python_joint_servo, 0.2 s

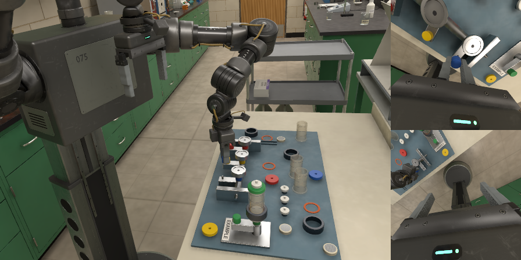R joints 135 9 -86 124 -69 42 -145, 315 -34 496, 0 0 -100, 0 -100 0, 110. L joints 86 37 -115 133 -72 -21 48, 351 246 132, 0 0 -100, 70 -71 0, 22. Torso joints 845. Camera 826 -561 738, -52 72 -46, 83 55 -9
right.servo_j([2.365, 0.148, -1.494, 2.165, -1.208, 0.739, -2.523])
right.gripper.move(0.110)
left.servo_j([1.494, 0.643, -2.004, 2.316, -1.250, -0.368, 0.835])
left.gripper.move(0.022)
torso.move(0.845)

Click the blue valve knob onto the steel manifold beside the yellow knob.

right.servo_j([2.367, 0.146, -1.492, 2.161, -1.208, 0.742, -2.522])
left.servo_j([1.415, 0.595, -2.010, 2.269, -1.231, -0.436, 0.835])
left.gripper.move(0.012)
torso.move(0.844)
